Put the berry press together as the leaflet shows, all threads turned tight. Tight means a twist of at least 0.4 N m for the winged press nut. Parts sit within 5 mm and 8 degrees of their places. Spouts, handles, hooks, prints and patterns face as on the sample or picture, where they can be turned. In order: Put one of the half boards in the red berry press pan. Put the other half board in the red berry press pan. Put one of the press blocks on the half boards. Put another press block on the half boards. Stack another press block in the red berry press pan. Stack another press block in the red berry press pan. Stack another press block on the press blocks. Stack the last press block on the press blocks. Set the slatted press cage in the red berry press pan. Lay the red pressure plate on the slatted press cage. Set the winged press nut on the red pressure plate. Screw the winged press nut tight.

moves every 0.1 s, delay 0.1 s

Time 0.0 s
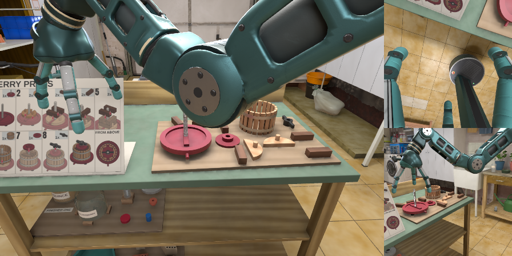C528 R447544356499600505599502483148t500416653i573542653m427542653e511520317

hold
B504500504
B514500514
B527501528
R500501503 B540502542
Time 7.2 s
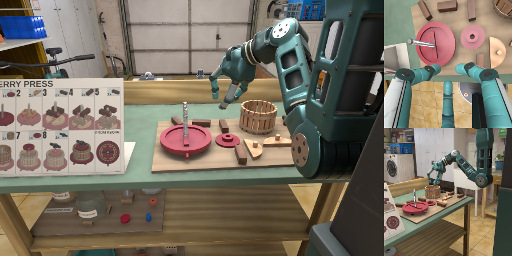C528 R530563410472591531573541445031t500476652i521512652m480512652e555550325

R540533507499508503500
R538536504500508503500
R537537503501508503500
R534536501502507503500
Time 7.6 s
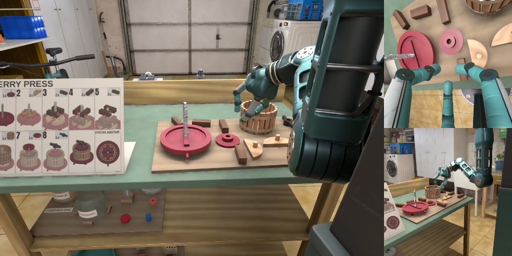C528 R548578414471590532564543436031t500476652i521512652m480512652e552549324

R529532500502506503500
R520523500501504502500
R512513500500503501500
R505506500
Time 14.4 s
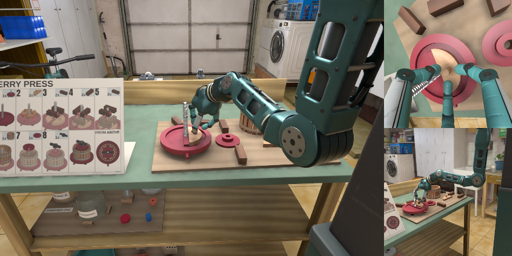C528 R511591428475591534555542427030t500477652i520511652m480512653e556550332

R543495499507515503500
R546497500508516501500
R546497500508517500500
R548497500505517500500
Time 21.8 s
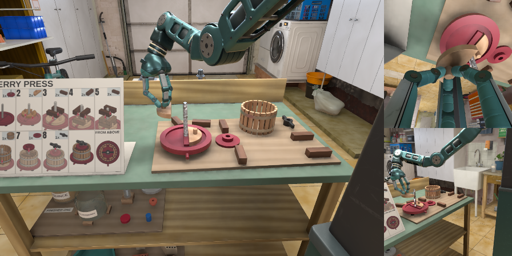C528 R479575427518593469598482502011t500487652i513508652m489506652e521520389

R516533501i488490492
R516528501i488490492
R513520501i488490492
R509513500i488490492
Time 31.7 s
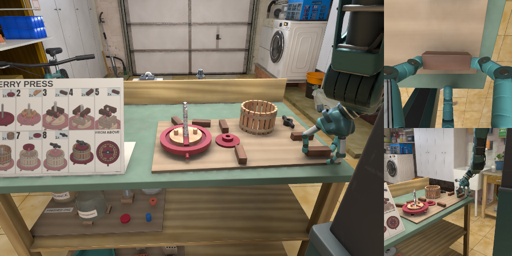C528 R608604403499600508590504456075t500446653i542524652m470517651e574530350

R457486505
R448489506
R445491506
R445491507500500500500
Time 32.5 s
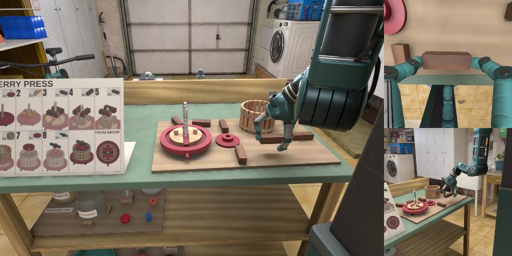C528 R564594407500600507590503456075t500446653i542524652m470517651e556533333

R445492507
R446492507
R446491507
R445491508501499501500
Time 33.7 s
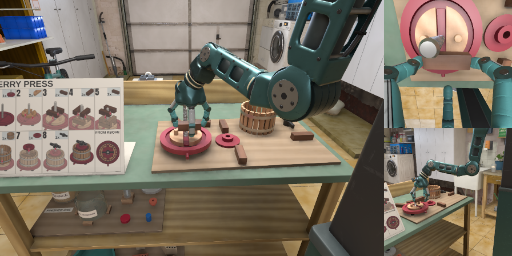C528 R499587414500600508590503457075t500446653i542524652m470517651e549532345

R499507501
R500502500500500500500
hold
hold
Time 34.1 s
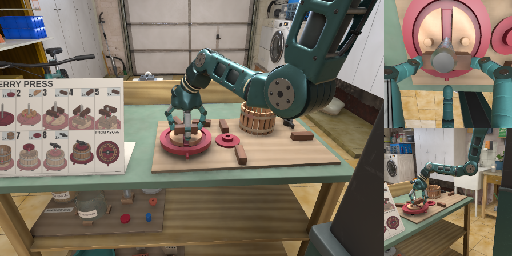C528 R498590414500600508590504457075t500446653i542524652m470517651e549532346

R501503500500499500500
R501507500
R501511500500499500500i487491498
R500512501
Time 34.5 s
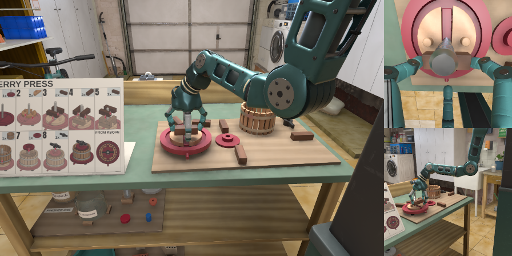C528 R499592414500600508591504458075t500446653i542524652m470517651e549532346

R500509500500499500500i487491498
R500506500t500509499i490493499
Rt500503500i497498500
Rt500499500i501500500
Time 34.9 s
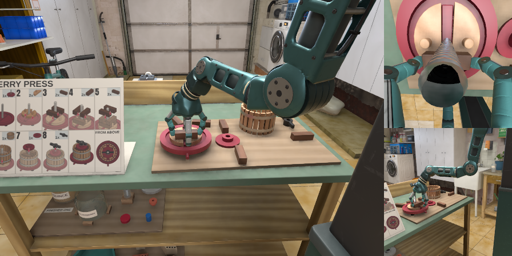C528 R499596414500600507591503459075t500446653i543525652m470517651e548532346

R500500500t500498500m499501500
Rt500498500i501501500m498501500
Rt500498500i501501500m497502500
Rt500495500i505503500m493504501
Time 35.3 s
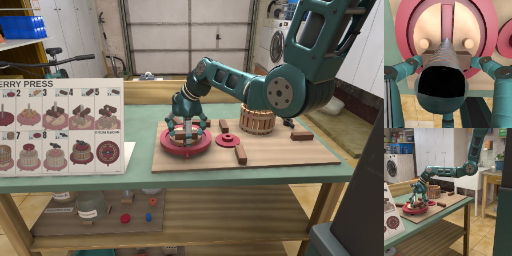C528 R499596414500600508591504459080t500443653i545526652m469518651e548532346

Rt500492500i507504500m484509501
Rt500494500m482510501
Rt500499500m486508501
Rt500502500
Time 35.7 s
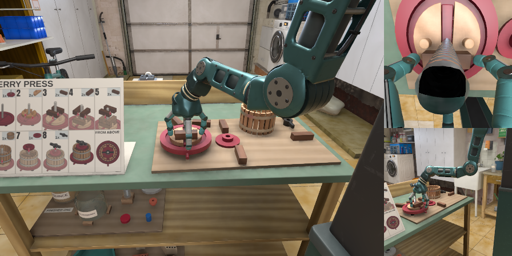C528 R499596414500600508591504459102t500436653i551529652m452528652e548532346

Rt500504500
hold
hold
R500494501501500501500
R500486502
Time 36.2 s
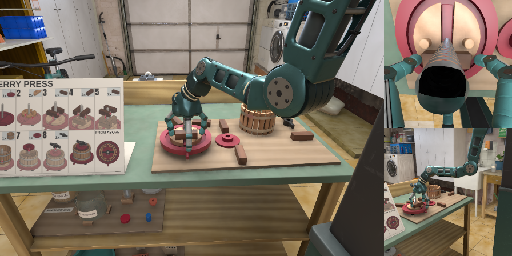C528 R498595414499600508591504459102t500440653i551530652m449529653e549532346

R500476506504500503500
R500466510507500506500t500499500i501501500m498501500
R500459515511501508500
R500456519513501510500
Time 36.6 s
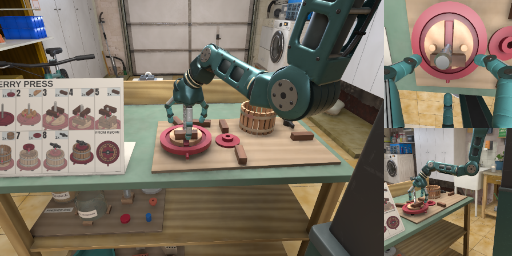C528 R498581419491598518590516459104t500440653i552530652m448530653e551533343

R500455521514501510500
R499454522514502510500
R498455524514502509500
R498456526513502508500
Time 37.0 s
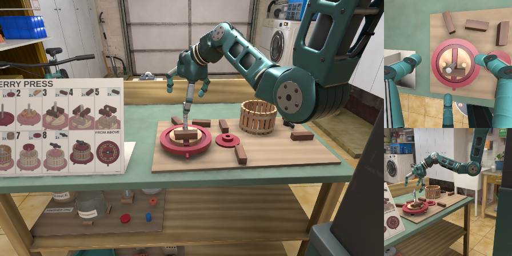C528 R497560429477589538585538463104t500439653i552530652m448530653e552533342

R498457529511503507500
R498460532508503505500
R498465535503503502500
R497470537498503500500
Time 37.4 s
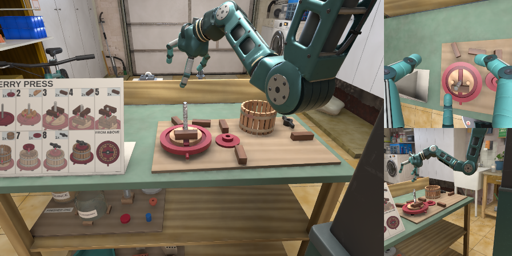C528 R496543443472582549580548464104t500439653i552530652m448530653e548531353

R497478537493503498500
R497486534488503496500
R497493529485502494500
R498498525483501494500
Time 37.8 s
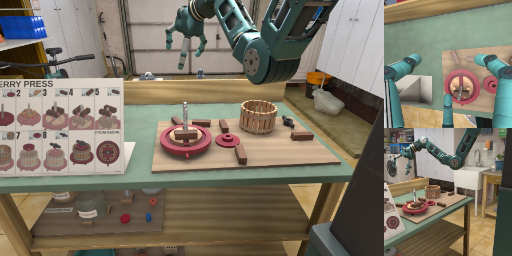C528 R494536458479591536581537454104t500439653i552530652m448530653e541522374

R498500523483500494500
R498501521483500494500
R499504519483501495500
R499506517484501496500
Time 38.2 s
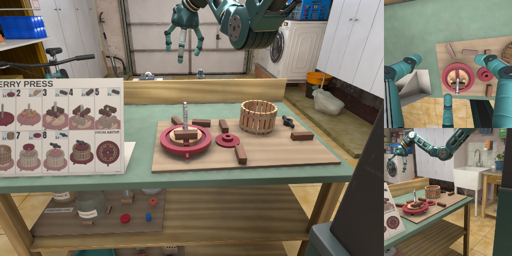C528 R493537466488599511583516447104t500439653i552530652m448530653e535507392

R499510513488500496500
R499514509492500497500
R500515504495500498500
R500512501
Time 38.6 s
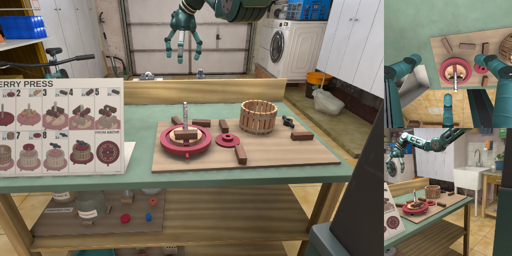C528 R493543470493600496584504445104t500439653i552530652m448530653e533496401

R500507500
hold
hold
hold
R500501500
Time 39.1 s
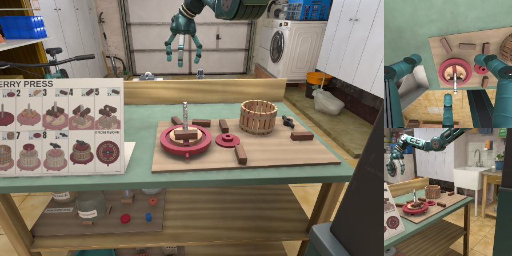C528 R493544470493600497584504445104t500439653i552530652m448530653e533496401

R500505500e500505500
R500510499e500511500
R500516500e500517500
R500520500e500520500
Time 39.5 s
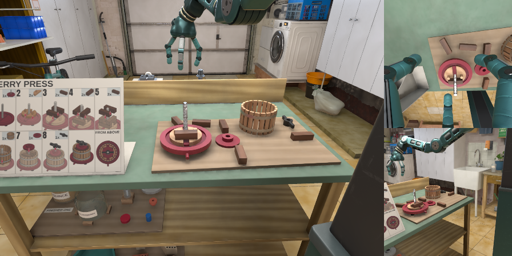C528 R493549470493600497584504445104t500439653i552530652m448530653e533500401

R500524500e500521500
R500525500e500521500
R500523500e500521500
R500520500e500521500
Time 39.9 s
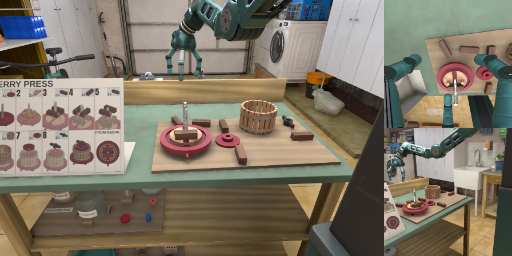C528 R493560470493600496584504445104t500439653i552530652m448530653e533510400

R500519500e500520500
R500520500e500520500
R500520500e500520500
R500520500e500520500
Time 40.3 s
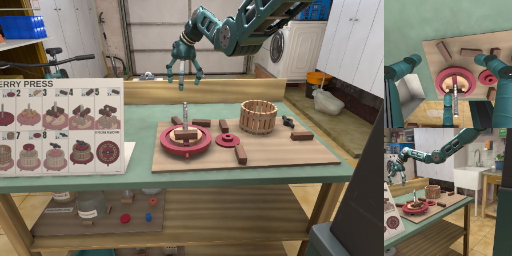C528 R493568470493600497584504445104t500439653i552530652m448530653e533519400

R500519500e500520500
R500519500e500520500
R500520500e500520500
R500520500e500520500
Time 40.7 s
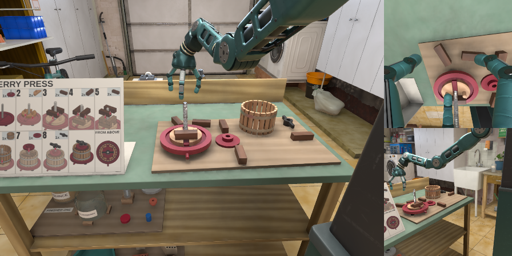C528 R493577470493600497584504445104t500439653i552530652m448530653e533527400

R500519500e500520500
R500519500e500520500
R500520500e500520500
R500520500e500520500
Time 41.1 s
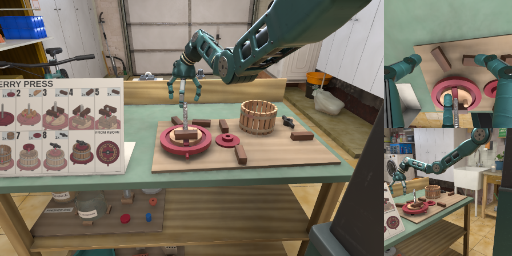C528 R493586470493600497584504445104t500439653i552530652m448530653e533536400

R500520500e500520500
R500518500e500520501
R500513500e500519501
R500507500e500512501
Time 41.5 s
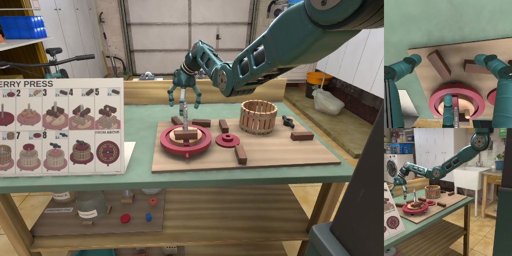C528 R493594470493600497584504445104t500439653i552530652m448530653e533545401

hold
hold
hold
R500501500
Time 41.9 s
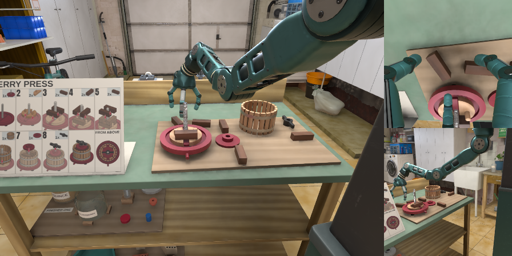C528 R493594470493600497584504445104t500439653i552530652m448530653e533546401

hold
R500502500
R500506500
R500511499
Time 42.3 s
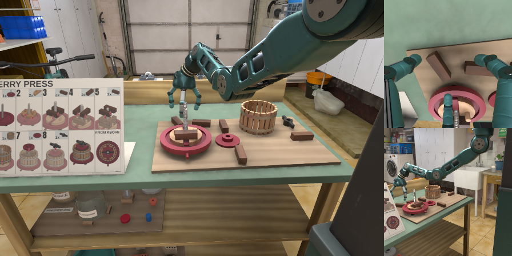C528 R493595470493600497584504445104t500439653i552530652m448530653e533546401

R500518500
R499522500500500501500t500505500i497498500m503498500
R499522500t500510500i492495500m508496500
R500518500t500512500i490494500m510494500
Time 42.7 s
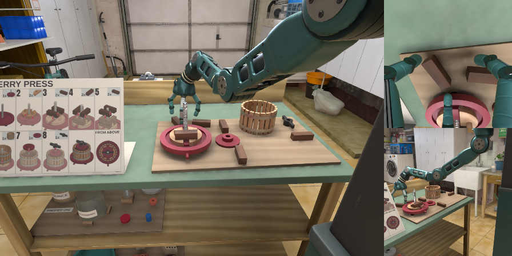C528 R493604470493600496584504445098t500444653i550529652m450529653e533547400

R500511500i490494500m510494500
R500506500t500493500i496497500m499500500
R500505499t500498500i499500500m501500500
Rt500504500i497498500m505497500
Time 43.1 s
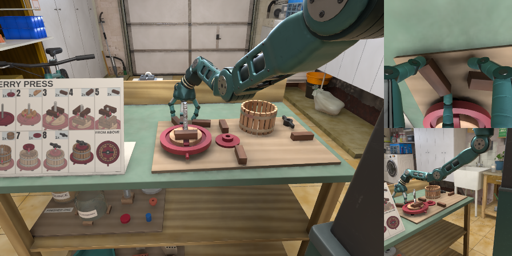C528 R493607470492600496584504445088t500444653i541524652m454527653e533547400

Rt500511499i492495499m510494499
Rt500512498i489494498m513493498
Rt500509499
Rt500511499i493496499m515492498
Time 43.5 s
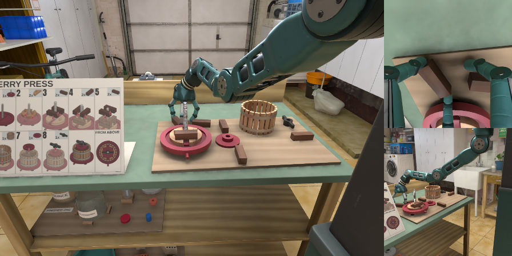C528 R493607470492600496584504445077t500449652i532519651m455526652e533547400

R500499500m514492498
R500494500i498499500e500494501
R500487500e500486501
R500479500e500480501
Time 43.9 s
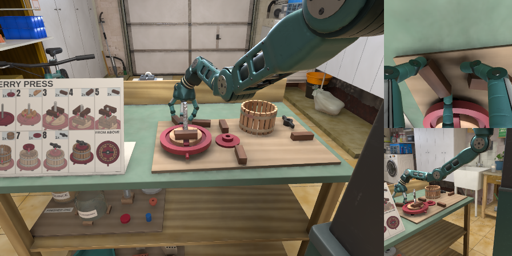C528 R493604470492600496584504445074t500449652i529517651m455526652e533544400

R500474500e500479500
R500473500e500479500
R500477500e500479500
R500479500e500479500
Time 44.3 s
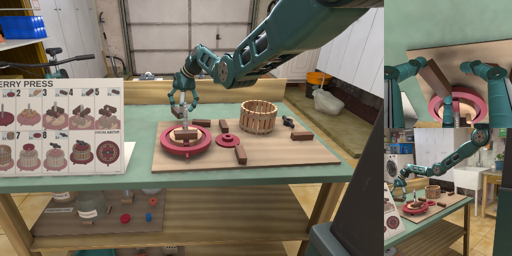C528 R493593470492600497584504445074t500449652i529517651m455526652e533535400

R500480500e500479500
R500480500e500479500
R500481500e500479500
R500485500e500479500
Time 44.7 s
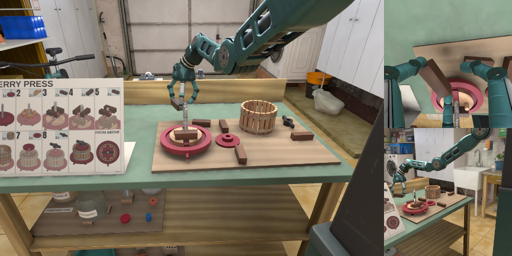C528 R493584470492600496584504445074t500449652i529517651m455526652e533526400

R500492500m514493498e500486500
Rm514493498
Rm514493498
Rm514493498
